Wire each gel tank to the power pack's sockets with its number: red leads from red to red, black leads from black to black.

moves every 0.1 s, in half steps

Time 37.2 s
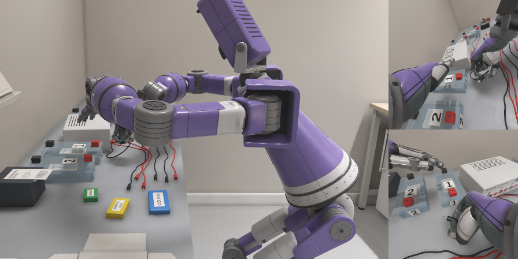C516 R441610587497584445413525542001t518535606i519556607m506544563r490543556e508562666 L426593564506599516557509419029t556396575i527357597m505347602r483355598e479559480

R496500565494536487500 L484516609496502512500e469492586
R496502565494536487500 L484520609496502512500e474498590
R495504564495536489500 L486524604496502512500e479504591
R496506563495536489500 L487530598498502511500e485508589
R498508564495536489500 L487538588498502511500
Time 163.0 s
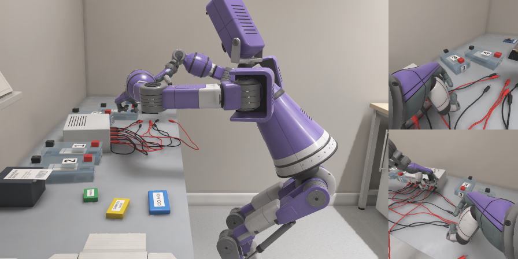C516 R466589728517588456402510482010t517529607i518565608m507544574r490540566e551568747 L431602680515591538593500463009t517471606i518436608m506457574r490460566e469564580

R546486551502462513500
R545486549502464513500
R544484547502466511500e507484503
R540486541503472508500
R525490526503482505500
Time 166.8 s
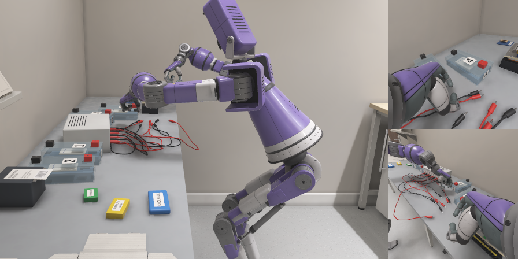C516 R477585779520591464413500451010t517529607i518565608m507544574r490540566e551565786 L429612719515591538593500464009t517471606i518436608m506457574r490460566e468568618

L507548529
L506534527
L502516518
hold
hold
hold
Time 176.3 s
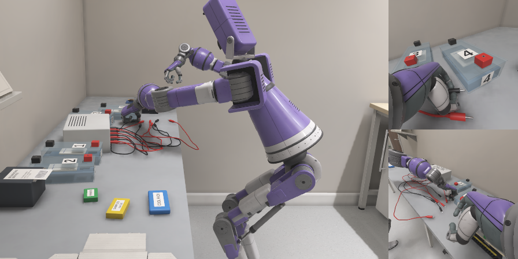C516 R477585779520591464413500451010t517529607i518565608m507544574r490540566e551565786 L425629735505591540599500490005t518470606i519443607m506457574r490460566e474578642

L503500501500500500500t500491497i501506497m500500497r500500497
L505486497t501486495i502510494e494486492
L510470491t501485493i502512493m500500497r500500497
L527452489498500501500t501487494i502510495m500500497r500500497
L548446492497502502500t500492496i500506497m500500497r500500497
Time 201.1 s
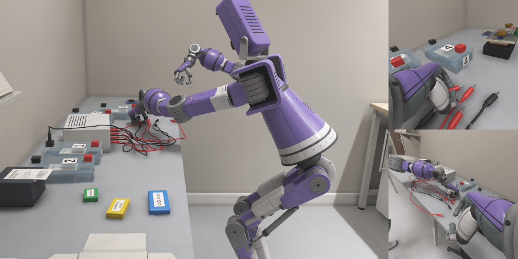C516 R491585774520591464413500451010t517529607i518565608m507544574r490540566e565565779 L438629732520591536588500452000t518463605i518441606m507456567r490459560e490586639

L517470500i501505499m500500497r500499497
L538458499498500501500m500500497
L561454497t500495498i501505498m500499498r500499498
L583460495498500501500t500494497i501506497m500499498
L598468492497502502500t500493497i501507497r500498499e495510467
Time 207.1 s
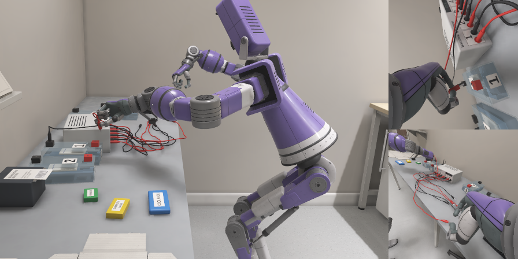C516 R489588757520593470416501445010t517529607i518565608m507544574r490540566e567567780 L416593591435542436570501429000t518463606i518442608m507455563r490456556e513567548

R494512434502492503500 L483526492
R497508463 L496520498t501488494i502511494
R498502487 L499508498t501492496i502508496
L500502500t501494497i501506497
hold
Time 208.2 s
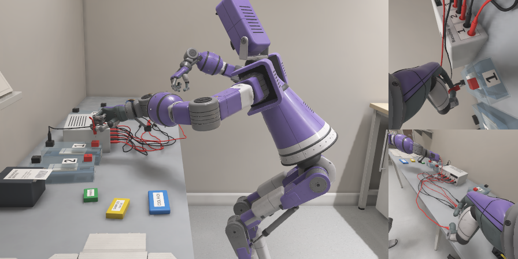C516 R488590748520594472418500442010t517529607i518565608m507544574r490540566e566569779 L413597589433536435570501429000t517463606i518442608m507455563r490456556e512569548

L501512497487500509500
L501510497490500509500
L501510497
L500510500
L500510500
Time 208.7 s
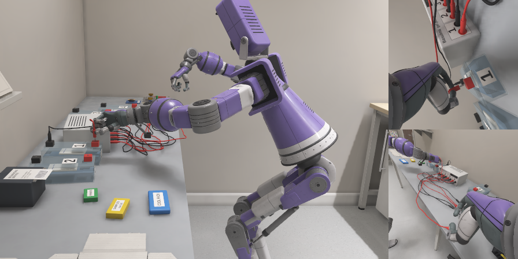C516 R488590748520594472418500443010t517529607i518565608m507544574r490540566e566569779 L413600589432529433570500429000t517463606i518442608m507455563r490456556e512571549

L500508500
L500508500
L500508500
hold
L500504500i501507496
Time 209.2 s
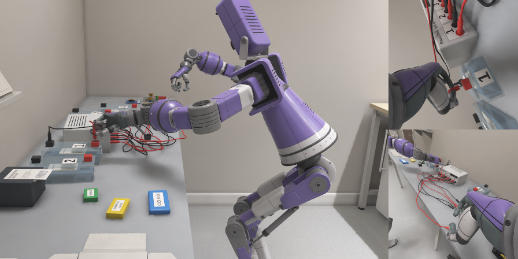C516 R488590748520594472418500443010t517529607i518565608m507544574r490540566e566569779 L413601589432529433570500429000t517463606i518442608m507455563r490456556e512572549

Lt502492495i502508495
Lt502490495i502510495
Lt502487493i502513493
L503504501t503480487i504519487m500500501r500501501
L506504501t504478484i503522483
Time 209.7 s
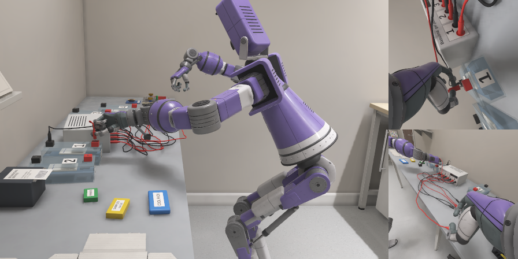C516 R488590748520594472418500443010t517529607i518565608m507544574r490540566e566569779 L413601589432529433570501429000t516461605i523441610m507455563r490457556e512572549

L507506500t504478485i498523480
L506502501t506478485i503524481
L504502502t506479486i505522484m500500499r500499499
L504506502499500498500i505523483
L503510501t506478484i505523482
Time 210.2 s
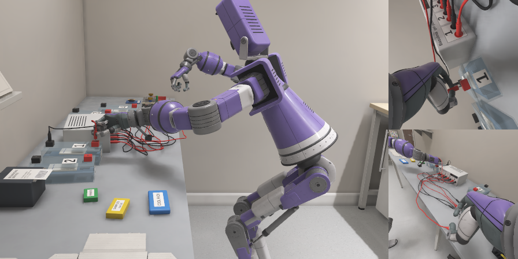C516 R488590748520594472418500442010t517529607i518565608m507544574r490540566e566569779 L414602589432528433570500429000t516461606i518442609m507455563r490456556e512572549

L501516502
L501520502
L503520501
L503522501
L503524501
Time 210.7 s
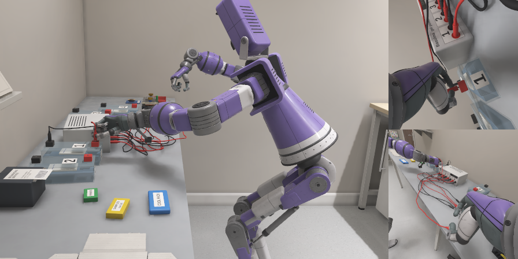C516 R488590748520594472418500443010t517529607i518565608m507544574r490540566e566569779 L414604589432528433570501429000t514461606i518442609m507455562r490456556e512573549

L503522501
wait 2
L503516501
L503518501
L503520501
L500520500t509478485
Lt507478484
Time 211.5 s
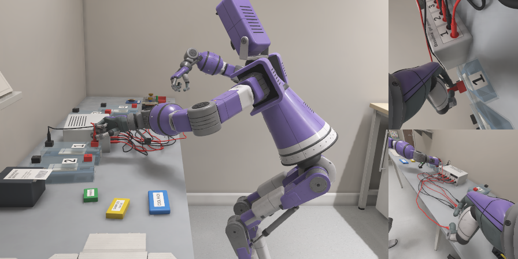C516 R488590748520594472418500442010t517529607i518565608m507544574r490540566e566569779 L414605589432528433570501429000t514461606i518442609m507455562r490456556e512573550

L503520501
hold
hold
L506514501t507479486i505522484
L506510501t506483489i504519487
L506506501t505488493i503515491m500499499r500500499
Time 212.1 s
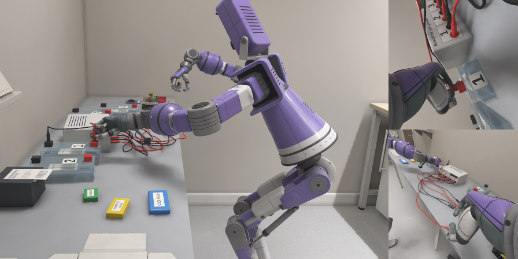C516 R488590748520594472418500443010t517529607i518565608m507544574r490540566e566569779 L413605589432528433570501429000t514461606i518441609m507455562r490456556e512573550

L504502502499500498500t504492496i502511494
L504500502t504494496i502509495
L503500501t503495497i501507496
L503500501t503496498i501506497m500501501r500500501
Lt502497498i500505497m500501502r500501502
Lm500501503
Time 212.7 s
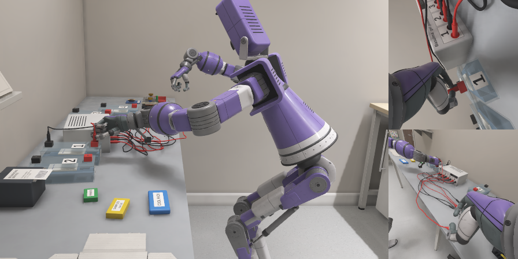C516 R488590748520594472418500442010t517529607i518565608m507544574r490540566e566569779 L414604589432529433570500429000t516463606i518442609m507455562r490457555e512573550

Li501504497m500501503r500501503
Lt501498499i501503498r500501502
Lt500499500i500501500m500500499r500500499
Lt500501500i500500501
Lt500501500i500499500r500499498
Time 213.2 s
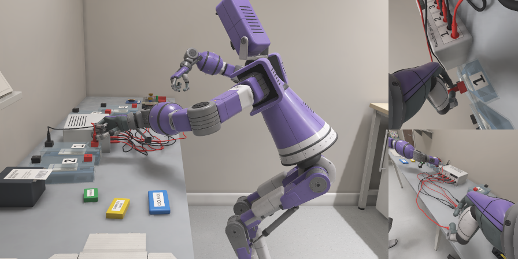C516 R488590748520594472418500442010t517529607i518565608m507544574r490540566e566569779 L414604589432529433570500429000t516463607i518441610m507456564r490458556e512573550

Lt500502500i500498500
L499502498t500503500i499497499
L504498502t500506500i499494499m500500501r500501502
L521484524503498501500t501506501m500501505r500501505
L541470547509496499500t502504500i500497499m500501507r500503506
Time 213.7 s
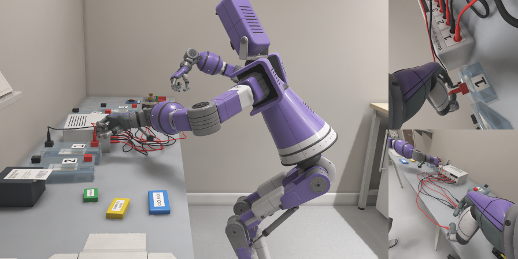C516 R488590748520594472418500442010t517529607i518565608m507544574r490540566e566569779 L416603591432529432571500429008t516469607i517435609m507456565r490458558e512573550

L551466562519490497500m500501507r500502506
L552470566528486495500m500500506r500501505e475500520
L550474567533482495500r500500504
L546478565534482494500i500501500
L544480562534482494500
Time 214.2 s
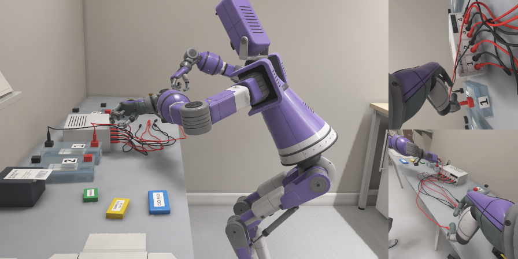C516 R488590748520594472418500442010t517529607i518565608m507544574r490540566e566569779 L430596609443551435580515441010t517471606i518435608m507457574r490460566e506574555

L544482562534482494500
L544484562534480494500
L542484563534482494500
L542482563534482494500e462510555
L543484560534482494500
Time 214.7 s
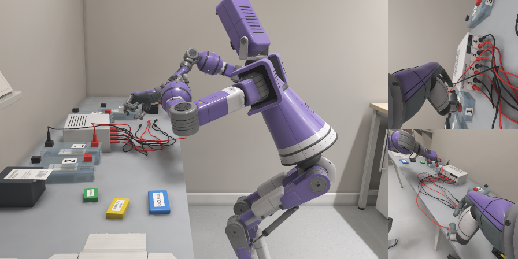C516 R488590748520594472418500442010t517529607i518565608m507544574r490540566e566569779 L443593625457572446589525462009t517471606i518435608m507457574r490460566e496579568

L542486559532482493500
L540486560532484493500e465480548
L539486558532484493500e462416533
L541484557533482495500e465382526
L542484556534482494500e474392532
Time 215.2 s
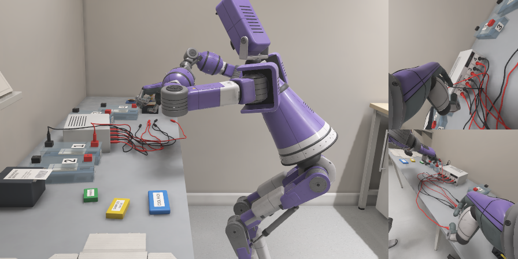C516 R488590748520594472418500442010t517529607i518565608m507544574r490540566e566569779 L454589641467588464594529484009t517471606i518435608m507457574r490460566e487566579

L544486557536482493500e481416539
L545486559536482493500e484436544
L546484561536482493500e486450548
L546486561536482493500e489456548
L545486559534482494500e491460547
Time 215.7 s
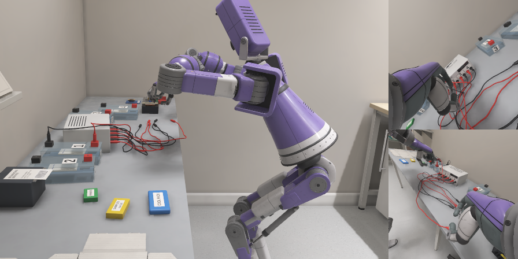C516 R488590748520594472418500442010t517529607i518565608m507544574r490540566e566569779 L467586658477597490597524508009t517471606i518435608m507457574r490460566e483549591

L544486557534482494500e496460548
L543486560536482493500e498460547
L543488560536482493500e501458545
L545488559536482493500e506454549
L546488558534482494500e508454548
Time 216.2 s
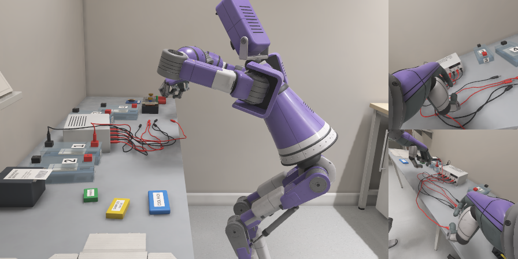C516 R488590748520594472418500442010t517529607i518565608m507544574r490540566e566569779 L479583674482597517595512530009t517471606i518435608m507457574r490460566e483538603

L547488560534482494500e511452548
L545488559533484495500e515450548
L541490554528486495500e517454547
L526494535517492496500
L510496515
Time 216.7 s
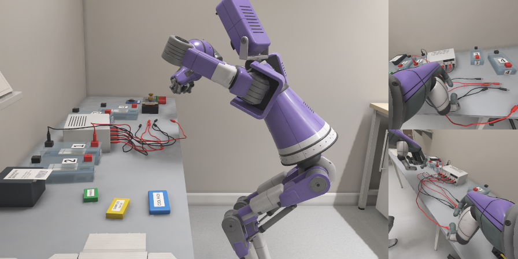C516 R488590748520594472418500442010t517529607i518565608m507544574r490540566e566569779 L488580688483592536591501542009t517471606i518435608m507457574r490460566e486527615

L501500502502500499500
hold
hold
B503498493
B511494479
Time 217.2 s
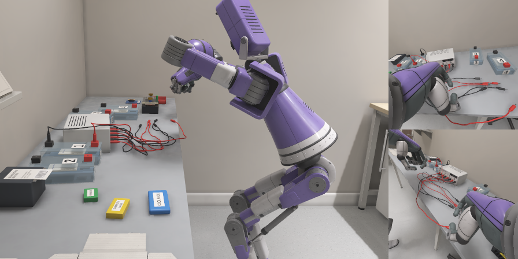C516 R489589749520594472418500443010t517529607i518565608m507544574r490540566e567569780 L488580688483591537591500541009t517471606i518435608m507457574r490460566e486527616

B521488461
B528482446
B532479437
L501500504 B531480439
B528483445
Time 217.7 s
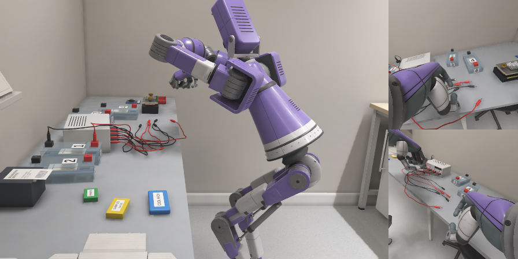C516 R499590782513594468408500461010t517529607i518565608m507544574r490540566e581569794 L487580723491592539598500522009t517471606i518435608m507457574r490460566e471527649

B521488460
B511494479
hold
hold
hold
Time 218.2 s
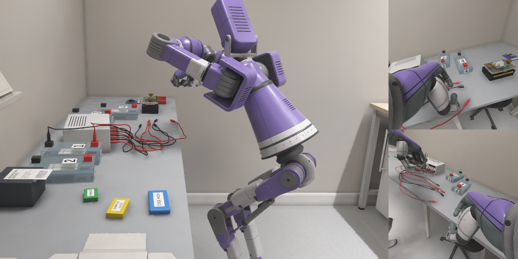C516 R503590790512594467406500466010t517529607i518565608m507544574r490540566e587569800 L488580732493592540599500516009t517471606i518435608m507457574r490460566e466527663

hold
R499502503
hold
hold
L500526500
L498554501
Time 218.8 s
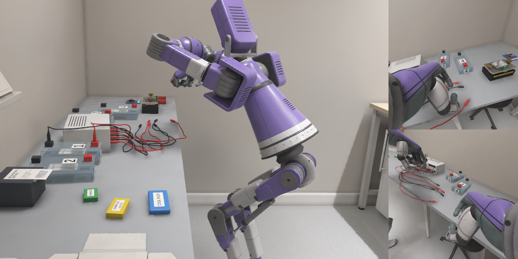C516 R503590790512594467406500466010t517529607i518565608m507544574r490540566e587569800 L487582732493591540599500516009t517471606i518435608m507457574r490460566e466528663

L497578499
L497590499e493544522
L499596498
L497594499500498500500
L495582503
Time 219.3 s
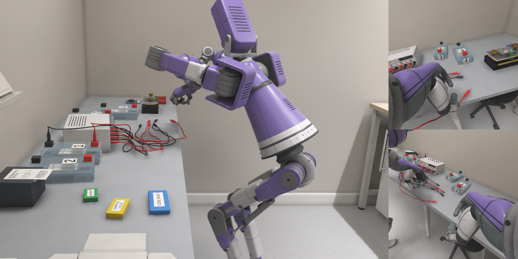C516 R503590790512594467406500466010t517529607i518565608m507544574r490540566e587569800 L487603732493592540599500516009t517471606i518435608m507457574r490460566e464541668

L491572508e498542516
L489554512
L488538515e495534503
L491520508
hold
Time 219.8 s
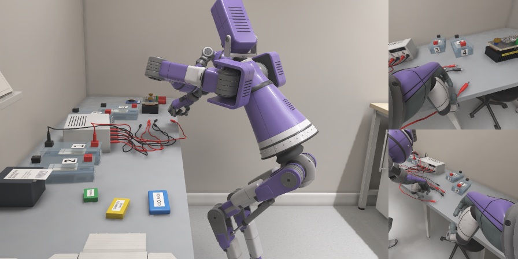C516 R503590791512594467406500466010t517529607i518565608m507544574r490540566e587569800 L484618734493592539599500517009t517471606i518435608m507457574r490460566e463551671

L500498500
hold
hold
hold
L485510517502490499500
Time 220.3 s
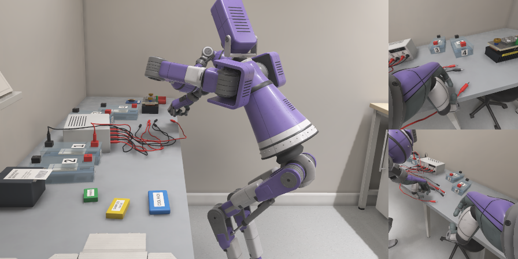C516 R503590790512594467406500466010t517529607i518565608m507544574r490540566e587569800 L484618735493591540598500517009t517471606i518435608m507457574r490460566e463551671

L470522535502482499500
L469536540500480500500
L476544533500484500500e511556524
L486540519501490502500e506550513
L494532506e503532505
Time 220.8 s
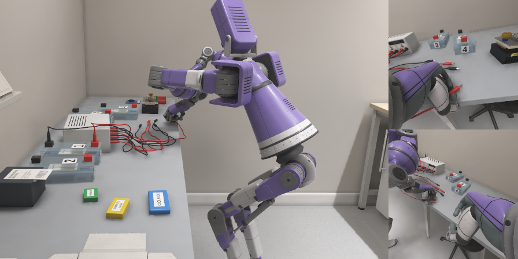C516 R503590790512594467406500466010t517529607i518565608m507544574r490540566e587569800 L478628742487591539595500531009t517471606i518435608m507457574r490460566e465561676

L499516503
L501506502
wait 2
Lt500495500i500505500
L500502500499500498500
Li501505500
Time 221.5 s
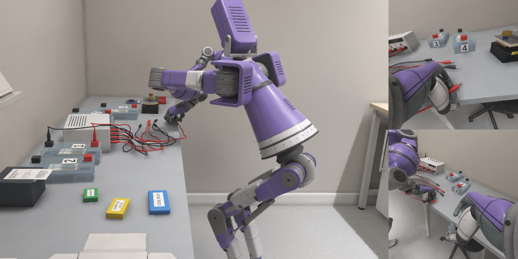C516 R503590790512594467406500466010t517529607i518565608m507544574r490540566e587569800 L478629743487591539595500531006t518469606i518438608m507457574r490460566e466562676

Li501505500
Lt500500501i501505500
Lt500501499i500502499
Lt501495497i501506496m500500498r500500498
L500498500t501489493i502510493m500500497r500500497
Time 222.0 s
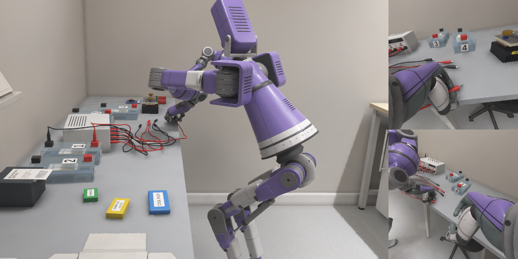C516 R503590790512594467406500466010t517529607i518565608m507544574r490540566e587569800 L478629743488591539595500531002t518467606i519443607m507457573r490460566e466562676

L493476500498504504500t501492496i501507496
L482450502494510509500t500495499i500505499m500500497r500500497
L475438505488518515500m500500497r500500497
L470440506483524518500t501496499i501505498m500500497e502442496
L466444506480526523500t501494498i501507497m500500497r500500497e501440494
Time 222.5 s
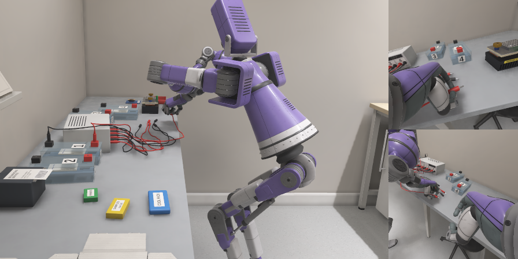C516 R503590790512594467406500466010t517529607i518565608m507544574r490540566e587568799 L474619743484592534597509522000t517465606i518443608m507457569r490460561e465553675

L464450507481526522500e504444495
L464456507480526521500m500500497r500499497
L461452507481526522500
L460456505480528523500
L458456506480528523500m500499498r500499499
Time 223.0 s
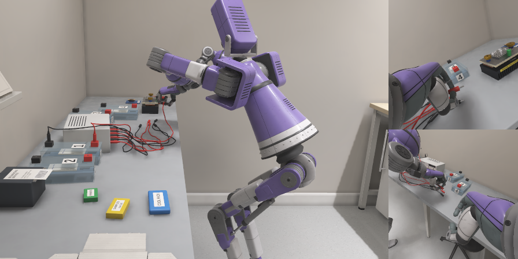C516 R503590790512594467406500466010t517529607i518565608m507544574r490540566e587569800 L464606745472593523595530495000t517465606i518444608m507456565r490459557e466541672

L458458506481526522500
L458460506481526522500t502493497i502507496r500499499
L457460507481528522500i501506496m500499499r500499499e505460479
L456462506481528522500i501507496
L456464506481526522500
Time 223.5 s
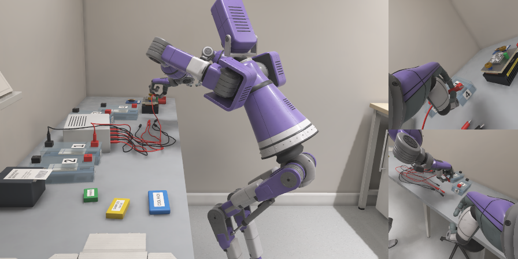C516 R503590790512594467406500466010t517529607i518565608m507544574r490540566e587569800 L451594746456589515581546463001t518465606i518444608m507455563r490457556e466531666

L454466507481526522500e495486472
L452466508481528522500e489500466
L451466506481528522500e486506461
L453468505481526522500t501491496i502508495e486508461
L451470506481526522500t501490495i502510494e492502470
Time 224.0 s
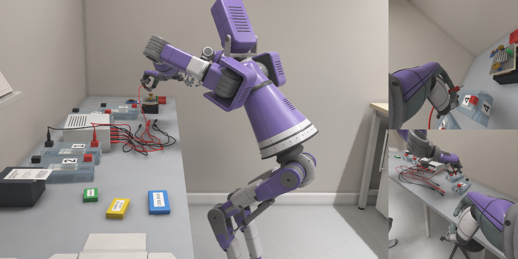C516 R503590790512594467406500466010t517529607i518565608m507544574r490540566e587569800 L438585748442581512558551437001t518465606i519444608m507455563r490457556e464530658

L450472505480528523500t501489495i502511494e489508466
L448472506480528523500t502488494i502512492e492506470
L448474506481528522500t502486493i503513491
L448474506481528522500e495504475
L448474506481526522500i501514491e493510476
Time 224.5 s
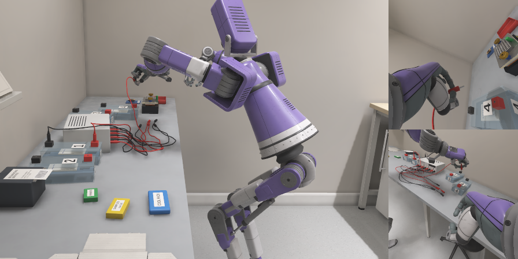C516 R503590790512594467406500466010t517529607i518565608m507544574r490540566e587569800 L424578750430570515529547417000t517464606i519444608m507455563r490457556e462530651

L447478507481526522500t503486493
L443482509481528522500
L449488510480528521500e496510493
L466508513481528522500
R497500502499500503500 L487530516481526522500
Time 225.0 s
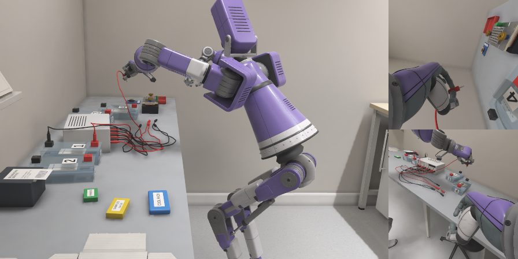C516 R503590790512594467406500466010t517529607i518565608m507544574r490540566e587569800 L411574753421558522499534406000t517464606i520444608m507455563r490457556e461533648

R482500512496504512500 L509544513481526522500
R466500525492508524500 L528550510481528522500t502490496i501510494
R460502530491512533500 L537550504481528522500t502494498i500507496
R458502531492512534500 L538550503480526521500
R457502533492512534500 L538554503480526521500
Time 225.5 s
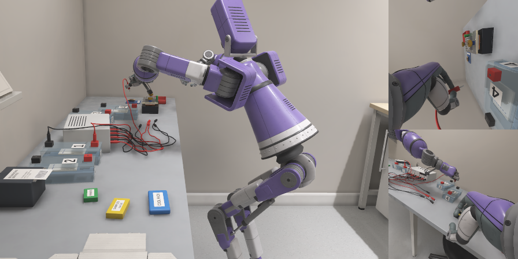C516 R494590796489592462406478473010t517529607i518565608m507544574r490540566e587572799 L417586755417546533470514406001t518465606i518444608m507455563r490457556e459539648

R457502533492512534500 L537556504483524518500
R458502531491512533500 L530552502487518513500
R463502527491510530500 L519542499493510507500
R475502517495508518500 L510524501
hold
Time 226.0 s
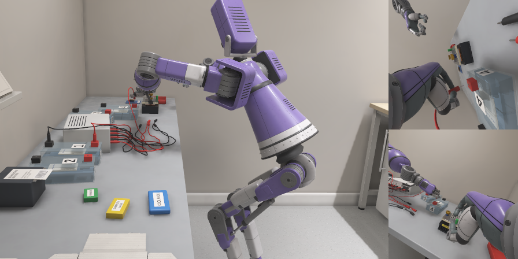C516 R484590803463583458413453484010t517529607i518565608m507544574r490540566e585579798 L424598756418540540457501410001t518465607i518444608m507455563r490457556e458545648

R498500501501500502500 L500500500500500500500
L500500500
R500500500
hold
hold
L501502497499500506500e501498504
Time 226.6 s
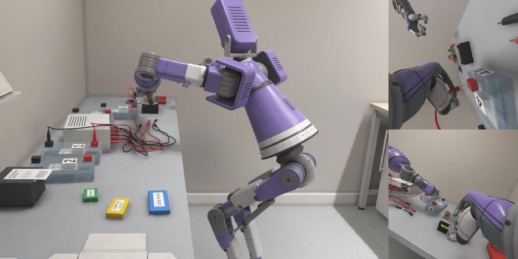C516 R483590803462583458414452484010t517529607i518565608m507544574r490540566e585579797 L424598756418540540457501410001t518465607i518444608m507455563r490457556e458545648

Re504490502 L501506497499500513500e499502503
L501508497499500513500
L501506497499500510500
L501508497
L499510498
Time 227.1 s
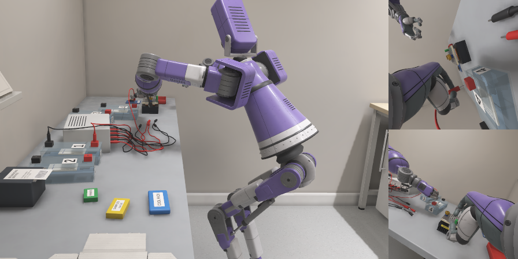C516 R483590803462583459414452484010t517529607i518565608m507544574r490540566e586578798 L424599755414533540457497410001t518465607i518444608m507455563r490457556e458547648

L500512500
L500510500
L500508500
L500506500
L500504500
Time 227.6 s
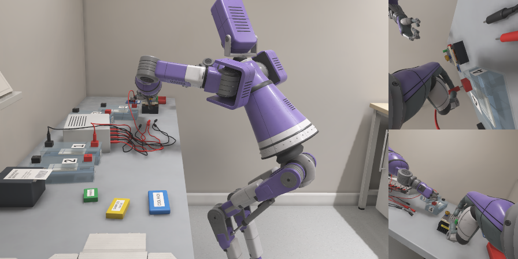C516 R483590803462583459414452484010t517529607i518565608m507544574r490540566e586578798 L424601755414533540457497410001t518465607i518444608m507455563r490457556e457549648

hold
hold
Lt502490495i502510494
L500504500t502488494i503511493
L500506500t502486492i503513491
